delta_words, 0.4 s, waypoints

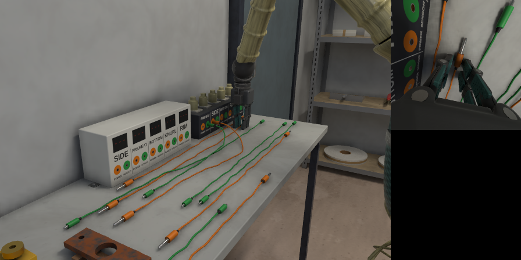R 186 414 1318, 0 100 2, 84 1 -54, 24. Camera 433, 0 32 95, 100 1 0

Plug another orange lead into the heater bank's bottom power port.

R down 4 near 1 tipaway 0 close 24
